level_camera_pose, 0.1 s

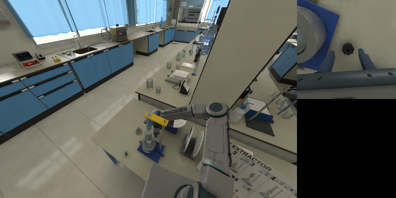R 63 790 438, 0 100 1, 5 -1 100, 56. Base. Camera 842, 0 67 74, 100 0 0
R516698360500600501505499600056 B500500500

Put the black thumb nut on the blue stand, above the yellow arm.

R516699360
